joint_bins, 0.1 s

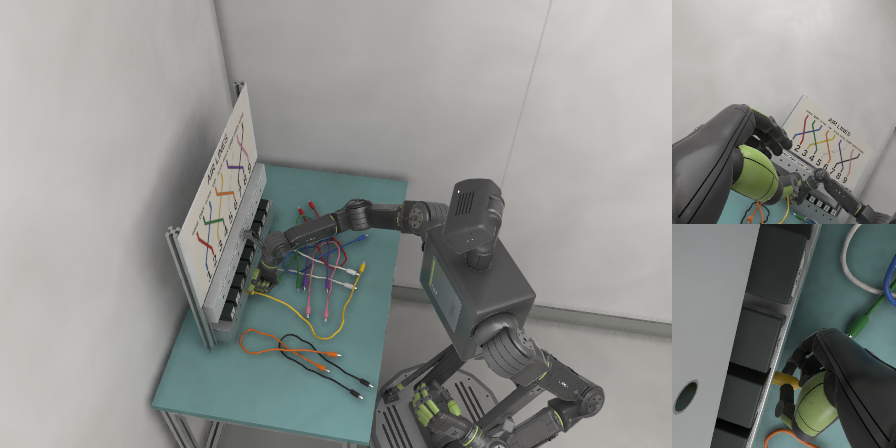R joints 27 48 -22 86 -130 75 -28, 560 -385 46, 73 41 -54, -33 -49 -81, 0, tips 14 37 105, 18 60 109, 7 45 62, -10 43 56, -22 42 51. L joints -48 14 29 135 143 -62 -31, 209 181 251, 8 -99 7, -85 -10 -51, 29, tips 15 -25 125, 21 -69 125, 4 -69 125, -12 -69 122, -27 -71 109. Torso joints 453. Base. Camera 644 779 1746, -20 -61 -77, -94 33 -2

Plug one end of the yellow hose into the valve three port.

127 128 126 132 124 130 132 0 128 128 128 128 128 128 128 128 128 128 128 128 128 128 128 128 128 128 128 128 128 128 78 128 128 128 128 128 128 128 128 128 128 128 128 128 128 128 128 128 128 128
